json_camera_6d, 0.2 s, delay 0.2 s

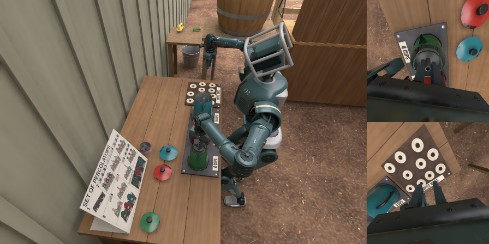R 188 -418 1628, 1 69 72, 50 -63 60, 26. L 87 130 1193, -1 70 72, -86 -37 35, 14. Base. Camera 1103, 0 -69 -72
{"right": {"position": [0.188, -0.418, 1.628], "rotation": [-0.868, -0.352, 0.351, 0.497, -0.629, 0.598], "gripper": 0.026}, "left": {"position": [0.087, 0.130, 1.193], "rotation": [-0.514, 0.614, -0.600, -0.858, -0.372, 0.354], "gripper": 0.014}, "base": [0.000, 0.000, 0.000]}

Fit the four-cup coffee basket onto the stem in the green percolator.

{"right": {"position": [0.188, -0.418, 1.628], "rotation": [-0.868, -0.352, 0.351, 0.497, -0.629, 0.598], "gripper": 0.026}, "left": {"position": [0.087, 0.152, 1.215], "rotation": [-0.513, 0.613, -0.600, -0.858, -0.372, 0.354], "gripper": 0.008}, "base": [0.000, 0.000, 0.000]}
